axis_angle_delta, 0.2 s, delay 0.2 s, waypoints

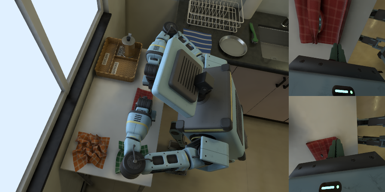R 364 -161 42, -14 -1 -99, -99 1 14, 2. L 362 65 41, -13 -1 -99, -99 1 13, 2. Base. Camera 369 554 1183, 3 -50 -87, -98 -19 7

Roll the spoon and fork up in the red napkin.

right position: 2.3 0.0 1.4; rotation: 0.01 1.00 0.00 7.5; gripper: 0.0
left position: 1.8 0.0 1.4; rotation: 0.02 1.00 0.00 7.2; gripper: 0.0
base: 0.0 0.0 0.0
